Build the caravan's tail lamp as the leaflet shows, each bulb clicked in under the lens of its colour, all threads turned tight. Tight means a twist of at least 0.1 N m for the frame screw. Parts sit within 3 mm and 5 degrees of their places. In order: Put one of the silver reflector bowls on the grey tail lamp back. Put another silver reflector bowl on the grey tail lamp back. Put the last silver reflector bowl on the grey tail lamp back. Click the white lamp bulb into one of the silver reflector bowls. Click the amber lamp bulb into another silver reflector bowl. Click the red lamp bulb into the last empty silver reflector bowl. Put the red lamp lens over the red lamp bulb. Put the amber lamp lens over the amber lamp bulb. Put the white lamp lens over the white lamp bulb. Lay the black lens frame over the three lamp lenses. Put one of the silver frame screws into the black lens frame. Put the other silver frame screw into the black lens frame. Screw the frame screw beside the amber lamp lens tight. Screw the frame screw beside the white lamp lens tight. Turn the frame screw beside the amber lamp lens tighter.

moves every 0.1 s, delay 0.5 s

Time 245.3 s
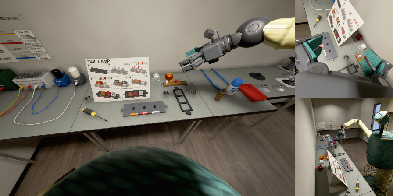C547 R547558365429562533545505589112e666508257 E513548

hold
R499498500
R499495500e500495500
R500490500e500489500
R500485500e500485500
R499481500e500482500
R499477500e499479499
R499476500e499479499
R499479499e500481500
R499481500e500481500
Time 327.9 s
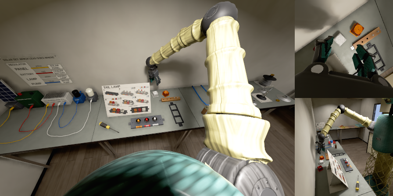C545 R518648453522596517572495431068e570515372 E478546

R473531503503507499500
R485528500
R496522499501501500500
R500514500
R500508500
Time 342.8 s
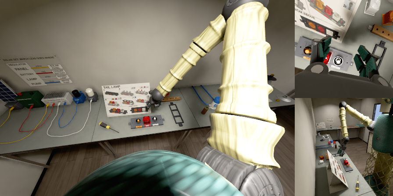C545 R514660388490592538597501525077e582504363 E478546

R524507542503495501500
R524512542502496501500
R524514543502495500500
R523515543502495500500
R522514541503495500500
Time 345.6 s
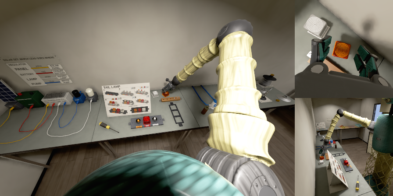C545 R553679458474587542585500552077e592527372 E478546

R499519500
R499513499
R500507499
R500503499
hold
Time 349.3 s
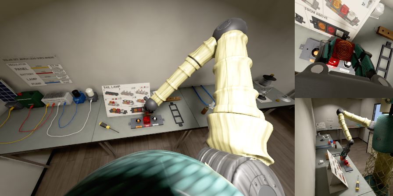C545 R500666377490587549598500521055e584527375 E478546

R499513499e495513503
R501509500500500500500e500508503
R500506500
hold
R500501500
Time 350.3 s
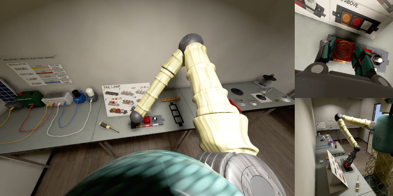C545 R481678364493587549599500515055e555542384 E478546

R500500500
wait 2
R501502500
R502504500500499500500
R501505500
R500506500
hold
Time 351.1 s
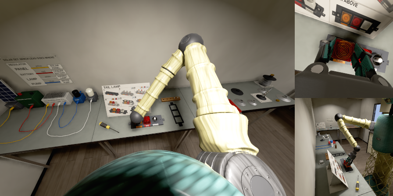C545 R481678364493587549599500515055e555542384 E478546

hold
hold
R500505499
R500510500
R500510500
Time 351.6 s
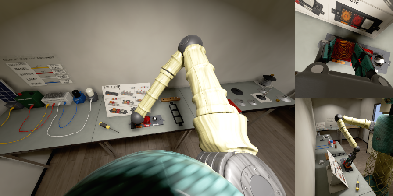C545 R482681365492587549599500516055e555543384 E478546

R500506500
R500503500e502506501
R500501501
R499501501
R498502500
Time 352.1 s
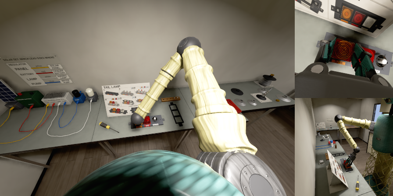C545 R482683365492587549599500516055e554546384 E478546

R498502499
R499502498
R501502498
R502502499
hold
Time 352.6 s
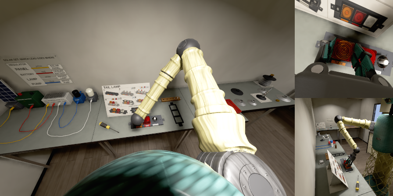C545 R482685365493587549599499515055e554548385 E478546

R500503500
R499501501
hold
hold
R500501500501500501510
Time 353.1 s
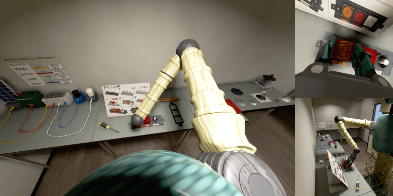C545 R482685364492586550599500516055e553548385 E478546

R500501500501500501505
R500501500500500500500
hold
hold
hold
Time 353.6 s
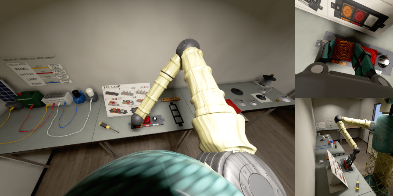C545 R482685365493587549599500516055e554548385 E478546

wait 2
R500484501
R502468503500500500518e514472493
R513463509500499500500e529467489
R525468518e544467487
R534476526500499500500e552472485
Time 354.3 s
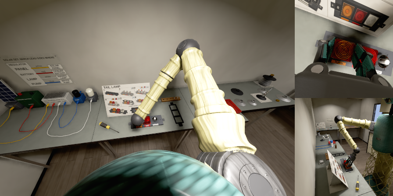C545 R482685364492587549599500516060e554548385 E478546

R539483531500498500500e554478482
R540486532500498500500e554481480
R540486531500498500500e551483478
R539486530e547484477
R539487531500498499500e543485476
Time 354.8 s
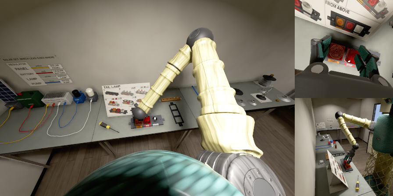C545 R488671369492587549599500517078e566534381 E478546

R538488534e538486476
R536489536501499499500
R531492539501498499500
R525495543500498500500
R517500548500498500500
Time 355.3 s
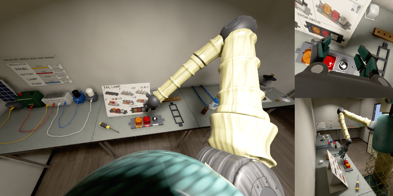C545 R509663386489587548598501520078e595524370 E478546

R509504551500498499500e485497507
R501508551500498499500e476502514
R495511549501498500500
R491512549501498500500
R489513548
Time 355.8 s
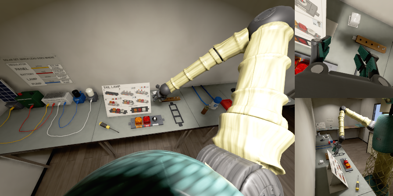C545 R527658408487587548597501524078e610517359 E478546

R487514547500498499500
R488516544
R491521531501499500500e475521516
R495524516e497527512
R499520506e505523508
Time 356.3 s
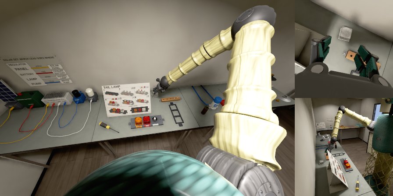C545 R528663436486587547596500528078e596517366 E478546

R499514501e506516505
R499509498e507511503
R499506498e506508502
R500503499e504505501
R500502499e502503500
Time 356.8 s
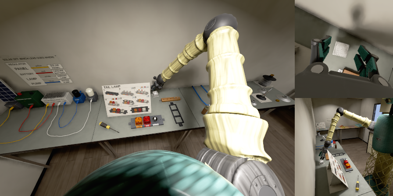C545 R523673456485587547595500531078e577525375 E478546

Re501501500
hold
hold
hold
R499507500
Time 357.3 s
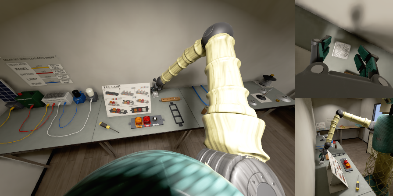C545 R523679456485587547595500531078e579530377 E478546

R498515500
R499519500
R500518501
R500514500
R500508499
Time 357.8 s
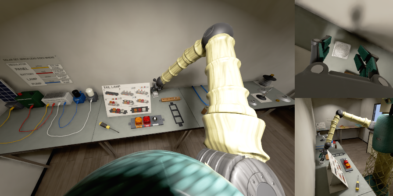C545 R523679456485587547595500531078e579531377 E478546

hold
hold
hold
R499500500500500500472
hold
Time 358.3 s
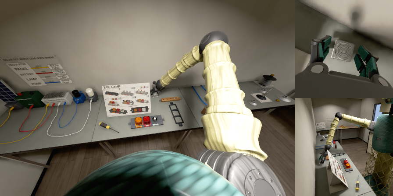C545 R522688456485587547595500531078e579539380 E478546

hold
R500499499
hold
R500499500500500500494
hold
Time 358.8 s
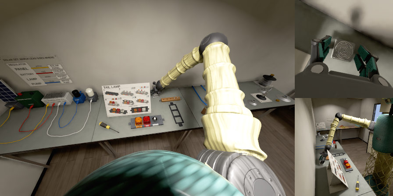C545 R522689456485587547595500531075e580540380 E478546

hold
hold
R501484494e506488495
R503470487e512474489
R508471470500502500500e525476485
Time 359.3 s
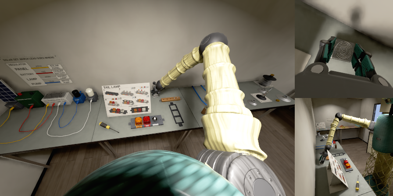C545 R522689456485587547595500531055e580540380 E478546

R511481455500503500500e539487483
R513487449500503500500e546494481
R514490449499503500500e542496481
R509491448499503500500e538497482
R504491446499502500500e531499484
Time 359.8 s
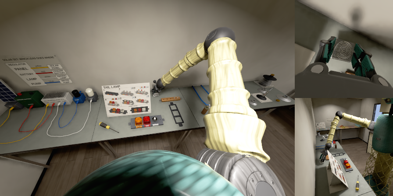C545 R523681452485587548595500530055e583535377 E478546

R499492445500502500500e525501487
R495493445500503500500e518503491
R490495446499503500500e510505496
R486496448499503500500e503506500
R483496449500503500500e495506505
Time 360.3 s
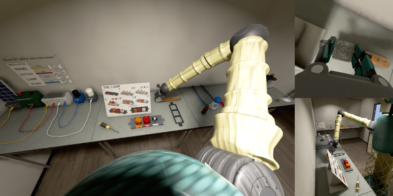C545 R530674424488587548597500525055e606531367 E478546

R482496448500503500500e490507508
R482497449e487508510
R482500452499502500500e482512513
R487509464e480516515
R492519478500501500500
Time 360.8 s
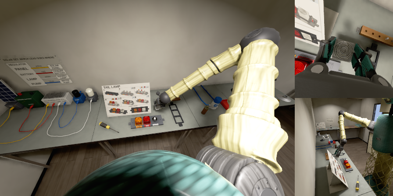C545 R526670395490587549598500519055e615532363 E478546

R497519491
R500514498
R500508500
R499505499
R499503499
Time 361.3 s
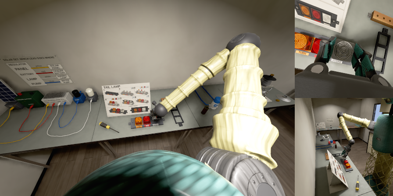C545 R518672371493587549599500516055e607538370 E478546

hold
R500500500
hold
hold
R500502500
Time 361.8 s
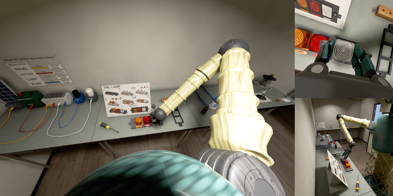C545 R518678370492587549599500515055e603544374 E478546

R500504501
R499506501
R499506500
R500504500
R500501500
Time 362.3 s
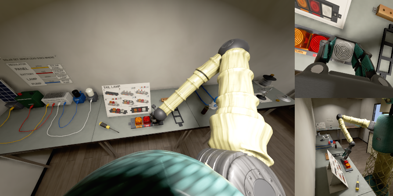C545 R518678370492587549599500515055e603545374 E478546

hold
hold
R499505500
R500509500e499510502
R500509500
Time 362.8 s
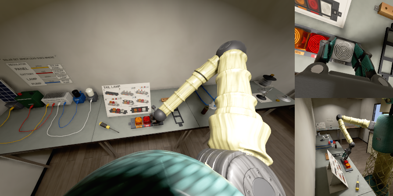C545 R518681370492587549599500515055e602547375 E478546

R500506499
R500504500
R500501501
R499501501
R498501500
R498501499
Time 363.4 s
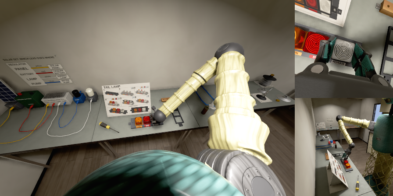C545 R518684370493587549599500515055e601549375 E478546

R499501498
R500501498
R502501498
R501502499
R500502500
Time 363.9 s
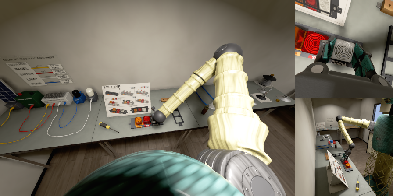C545 R518685370493587549599500515055e600550376 E478546

R499502500
hold
hold
R500502500500500500510
R500502500500500500504
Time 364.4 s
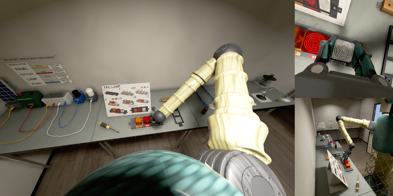C545 R518685370493587549599500515055e601550376 E478546

hold
hold
hold
hold
R499483500
R501468502499500500526e513473488
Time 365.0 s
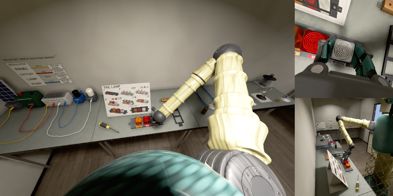C545 R518685370493587549599500515059e600550376 E478546

R506476515495500499500e517470485
R514491529490500498500e516471484
R530499529487500498500
R545500521487500498500
R553500514487500498500
R554499512487500498500e512467478
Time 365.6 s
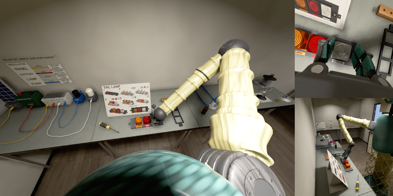C545 R519677371493588548599500515065e603545373 E478546

R552499512487500497500e499465484
R552500512487500497500e484464491
R550500513488500497500e482470495
R546499512489500497500e499488493
R537507509491500497500e512506496
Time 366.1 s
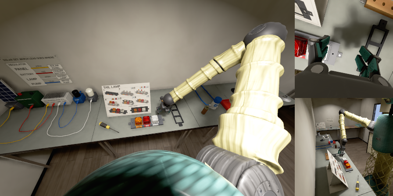C545 R539677384495596526599501516085e615528362 E478546

R525518505494500498500
R513520502
R503515500499500499500
R498509499
R498506498
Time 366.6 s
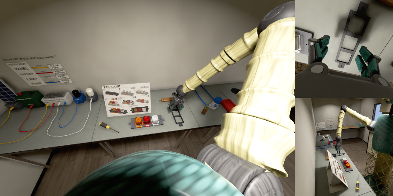C545 R566677391499600505599501516085e615514355 E478546

R500503499
R500502500
R500501501
hold
hold
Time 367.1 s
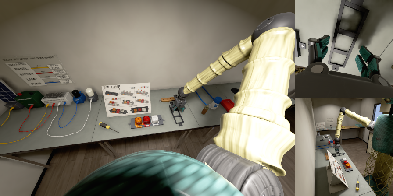C545 R571685392500600500599500516085e617521357 E478546

hold
R498507499
R498515500500501500500
R498518500
R499517500e495513509
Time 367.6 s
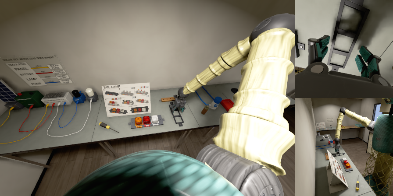C545 R571686392500600500599500516085e616522358 E478546

R500512499e498511506
R500507499500500500500e498507504
R499504499
R499502500
hold
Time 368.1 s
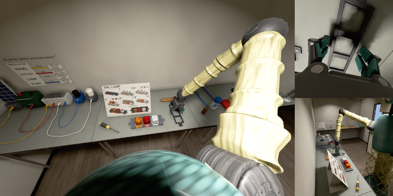C545 R570692392500600500599500515085e613525361 E478546

hold
R500500499500500500487
hold
hold
hold
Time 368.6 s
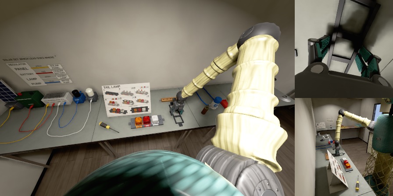C545 R570696392500600500599500515085e612529364 E478546

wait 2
R498484499
R495469498500501500500e507478486
R485463495500507500500e501473487
R475466490500515500500e488473493
R464475488500522499500e472474502
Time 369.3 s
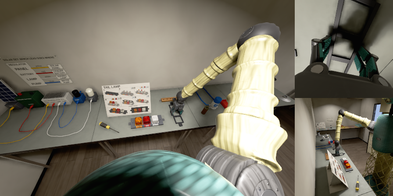C545 R570696392500600500599500515077e612529364 E478546

R457485487499528500500e459480510
R454491485499530500500e452484514
R452493484500530501500e450486513
R452493483501530501500e449487511
R451492483500530501500
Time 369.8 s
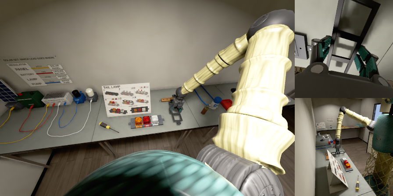C545 R564682390500600501600500503077e611518359 E478546

R451492483500530501500
R451493484500530501500
R452493484500530501500e451491501
R452493483500530501500e454493498
R454494484500530501500e452493496
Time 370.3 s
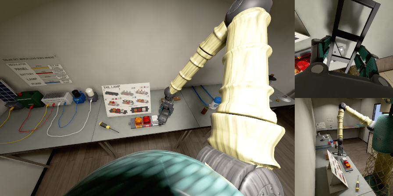C545 R540676381500600500586500449077e584508365 E478546

R457497485499528501500e451494495
R470506490499519500500e457502499
R483516494500509500500e465510503
R494517498500504501500e476511503
R500513500e485508502
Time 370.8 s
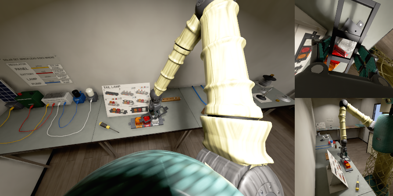C545 R514673372500600501545500410077e555502366 E478546

R501507500e491505502
R499504500e492503501
R499503500e494502500
R500502500e498502500
Re500501500
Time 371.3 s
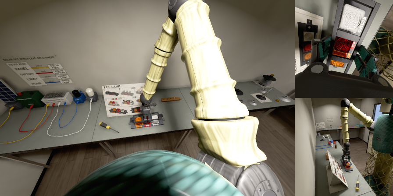C545 R500677367500600500515500401077e533503365 E478546

hold
hold
hold
R500503500
R501505500
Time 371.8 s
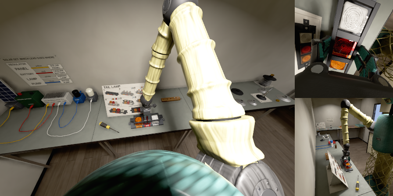C545 R500680367500600500515500401077e529505366 E478546

R501504500
R500502500
R500501501
R501501501
R500500501
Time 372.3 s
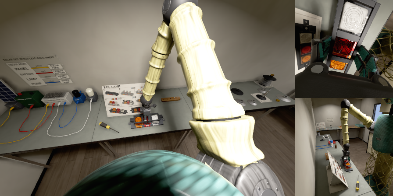C545 R500681367500600500515500401077e529506366 E478546

R499500500e499501500
R498500499e497501500
R498501498e496500499
Re495500499
R500501498
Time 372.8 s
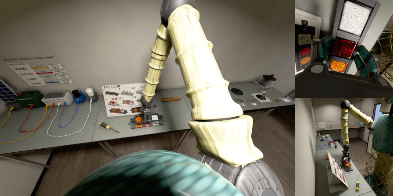C545 R500682368500600500515500401077e528507367 E478546

R501501499
R502501499
R502501500
R502501501
R500502501
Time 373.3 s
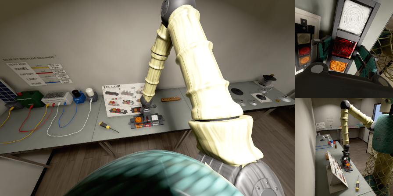C545 R499682367500600499515500401077e528507367 E478546

R499503501e496503501
R498503500e498503501
Re499503501
hold
hold
